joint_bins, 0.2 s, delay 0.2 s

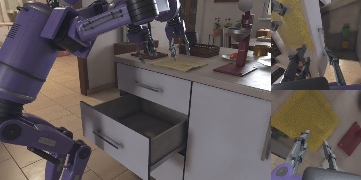R joints -1 112 41 104 95 -74 -2, 593 -423 991, 35 -8 -93, 47 -85 25, 55. L joints 140 15 -80 93 -102 93 -162, 496 -266 966, 46 0 -89, -89 0 -46, 60. Torso joints 318. Camera -383 -1092 1217, 65 68 -35, 72 -69 0

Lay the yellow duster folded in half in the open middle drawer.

130 114 130 135 120 126 91 116 127 124 126 112 127 123 117 119 128
